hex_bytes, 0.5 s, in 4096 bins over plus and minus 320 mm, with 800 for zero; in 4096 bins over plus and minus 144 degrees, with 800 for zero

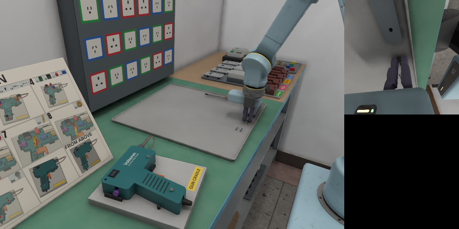R 266 396 737, 0 100 0, 86 0 -51, 7. Base. Camera 414, 1 46 89, 100 -1 0

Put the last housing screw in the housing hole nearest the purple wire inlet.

77F7E073A7FA8197F9EF9800800800
